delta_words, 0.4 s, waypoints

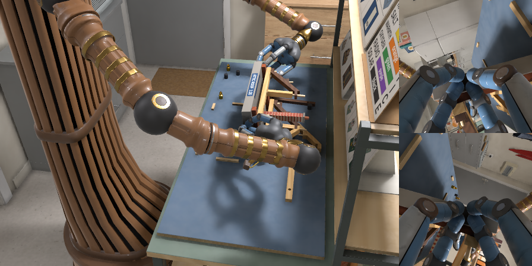R 112 881 1155, -45 27 85, 29 -86 43, 10, tips 0 -16 179, 17 0 179, 4 14 178, -13 -3 178. L 193 882 1516, -77 28 -58, -8 85 52, 10, tips 0 16 179, 16 0 179, 3 -14 178, -13 2 178. Base. Camera 1052, -3 61 79, 100 5 0

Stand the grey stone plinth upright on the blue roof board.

R left 7 away 7 tipnear 1 tipright 2 open 4t500500500i500500500m487505502r492510502 L left 9 down 1 near 4 tipnear 1 tipright 2 open 6t500500500i500500500m488494503r490496504 B500500500
